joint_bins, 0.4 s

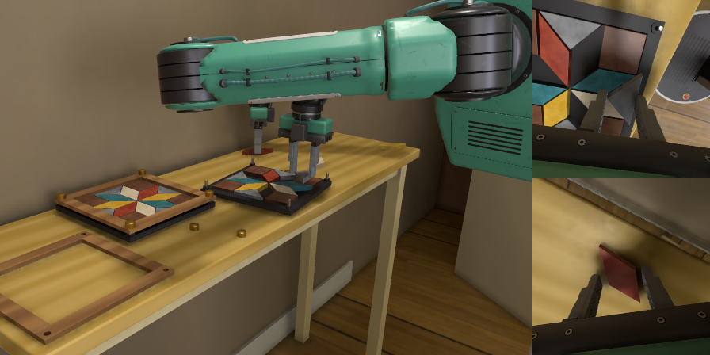R joints 85 13 -103 52 95 -76 -1, 757 -114 882, -1 0 -100, 64 -77 0, 52. L joints 81 31 -94 117 -101 86 10, 461 73 925, 0 0 -100, -97 -22 0, 36. Torso joints 665. Base. Camera -171 976 1280, 60 -73 -33, -76 -64 4

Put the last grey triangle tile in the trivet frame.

128 128 128 128 128 128 128 120 125 135 125 131 122 124 122 0 128 128 128 128
